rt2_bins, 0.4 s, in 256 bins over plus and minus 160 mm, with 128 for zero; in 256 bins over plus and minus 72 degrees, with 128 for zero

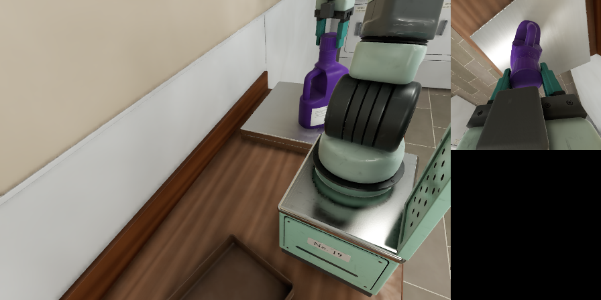R 180 -440 356, 0 0 -100, 96 -27 0, 57. Camera -21 380 629, 50 -58 -64, -82 -55 -15

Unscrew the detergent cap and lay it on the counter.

0 143 157 153 128 128 129 126
